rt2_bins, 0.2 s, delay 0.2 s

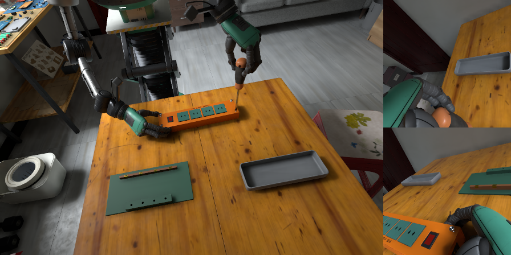R 467 48 704, -20 81 -55, 97 24 0, 68, tips 15 7 124, 23 90 125, 7 89 125, -10 43 56, -22 42 51. L 486 313 896, -1 3 -100, -75 -66 -1, 24, tips 14 -27 124, 23 -65 125, 6 -67 126, -10 -43 56, -21 -38 54. Base. Camera 961 143 1237, -64 0 -77, 13 99 -10

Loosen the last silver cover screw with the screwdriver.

0 128 128 128 128 128 128 115 128 128 128 128 128 128 128 128 128 128 128 128 128 128 128 128 128 129 128 129 192 230 128 128 128 128 128 128 128 128 128 128 128 128 128 128 128 128 128 128
